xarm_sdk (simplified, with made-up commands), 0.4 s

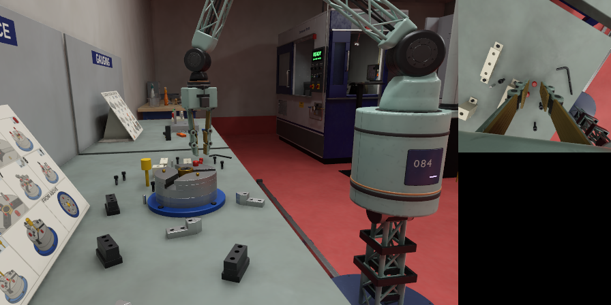R -230 -684 51, 0 0 -100, -33 94 0, 33. Camera 977 -755 307, -96 15 -22, 15 99 -1
arm.set_servo_cartesian([-230.2, -684.1, 51.1, -180.0, 0.1, -160.8])
arm.set_gripper_position(159)

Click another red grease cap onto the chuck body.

arm.set_servo_cartesian([-230.3, -684.2, 28.2, -180.0, 0.1, -160.8])
